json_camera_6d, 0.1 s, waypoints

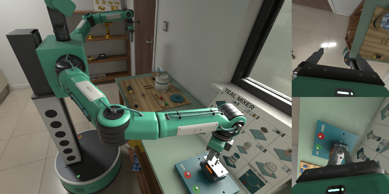R 269 238 597, -3 82 57, 62 -43 66, 22. L -146 -547 1373, -3 82 57, 35 54 -77, 110. Base. Camera 647, 3 -82 -57
{"right": {"position": [0.269, 0.238, 0.597], "rotation": [-0.783, -0.374, 0.497, 0.621, -0.427, 0.657], "gripper": 0.022}, "left": {"position": [-0.146, -0.547, 1.373], "rotation": [0.938, -0.175, 0.300, 0.346, 0.540, -0.767], "gripper": 0.110}, "base": [0.000, 0.000, 0.000]}

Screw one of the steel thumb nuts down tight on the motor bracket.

{"right": {"position": [0.269, 0.238, 0.598], "rotation": [-0.040, -0.571, 0.820, 0.999, 0.006, 0.053], "gripper": 0.020}, "left": {"position": [-0.147, -0.547, 1.374], "rotation": [0.938, -0.175, 0.300, 0.346, 0.539, -0.768], "gripper": 0.110}, "base": [0.000, 0.000, 0.000]}
